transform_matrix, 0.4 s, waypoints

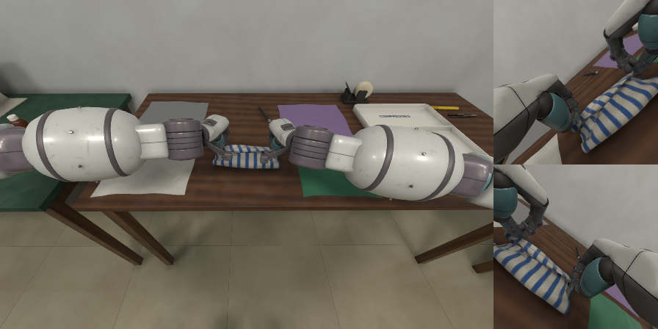R 709 -96 869, 33 2 -95, 94 13 33, 0, tips 22 51 152, 30 70 154, 7 68 153. L 723 91 871, 32 0 -95, -92 25 -31, 0, tips 21 -57 149, 29 -69 153, 6 -68 153. Base. Head 0 49. Camera 233 0 1323, 66 0 -75, 0 -100 0
right matrix: -0.130 0.936 0.326 0.709 0.991 0.130 0.022 -0.096 -0.022 0.326 -0.945 0.869; gripper: 0.000; thumb: 0.022 0.051 0.152; index: 0.030 0.070 0.154; middle: 0.007 0.068 0.153
left matrix: -0.236 -0.916 0.324 0.723 -0.968 0.250 -0.001 0.091 -0.080 -0.314 -0.946 0.871; gripper: 0.000; thumb: 0.021 -0.057 0.149; index: 0.029 -0.069 0.153; middle: 0.006 -0.068 0.153
base: 0.000 0.000 0.000
head: 0.003 0.849

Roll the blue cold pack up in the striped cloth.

right matrix: -0.129 0.922 0.366 0.690 0.991 0.130 0.022 -0.095 -0.027 0.365 -0.930 0.860; thumb: 0.024 0.068 0.145; index: 0.029 0.055 0.148; middle: 0.006 0.065 0.151
left matrix: -0.232 -0.901 0.367 0.705 -0.968 0.251 0.005 0.092 -0.096 -0.354 -0.930 0.861; thumb: 0.023 -0.068 0.145; index: 0.030 -0.058 0.149; middle: 0.006 -0.064 0.151
head: 0.004 0.848
